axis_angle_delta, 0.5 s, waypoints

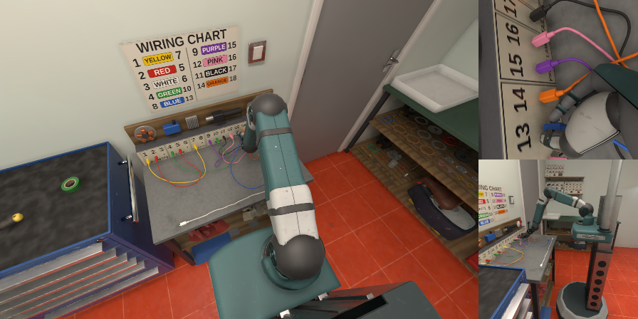R 734 -93 54, 92 33 -22, 4 -64 -77, 5, tips 14 32 124, 17 61 125, 7 43 72. Base. Camera 11 149 828, 57 -19 -80, -32 -95 0

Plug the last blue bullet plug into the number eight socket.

position: -7.0 -1.9 2.0; rotation: -0.80 0.23 0.55 26.4; gripper: 0.9; thumb: 0.1 -0.2 0.0; index: -0.2 0.3 0.0; middle: -0.1 0.1 0.2
base: 0.0 0.0 0.0
